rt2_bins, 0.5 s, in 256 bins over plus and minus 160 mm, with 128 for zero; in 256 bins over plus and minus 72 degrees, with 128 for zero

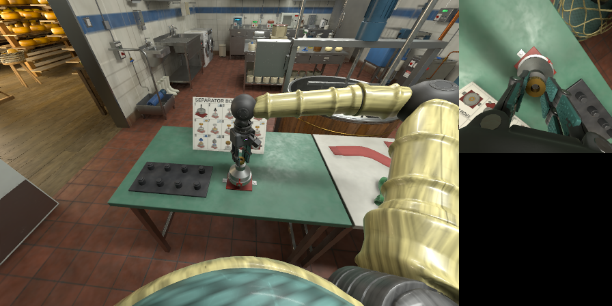R 598 -209 166, 0 0 -100, -16 99 0, 33. Head -16 42. Camera 130 -25 653, 71 -20 -68, -28 -96 0

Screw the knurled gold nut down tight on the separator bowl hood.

0 128 128 124 128 128 128 202 128 128
